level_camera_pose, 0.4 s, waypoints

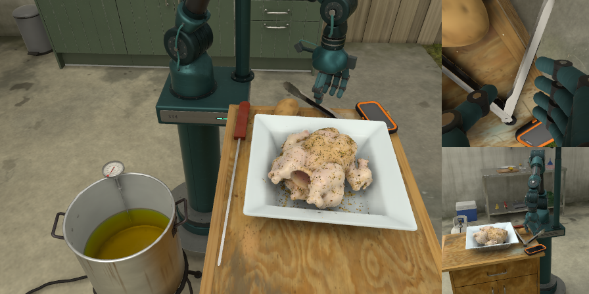R 277 603 881, 0 100 -4, 61 3 79, 42, tips 0 -31 145, 35 30 147, 12 30 147, -12 30 147, -35 30 147. Camera 1534, -2 67 74, 100 3 0
R569651470500600496561503579042t500500500i500500500m500500500r500500500l500500500

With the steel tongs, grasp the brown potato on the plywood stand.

R566648470498600502545500590062t500489500i500510500m500510500r500510500l500510500
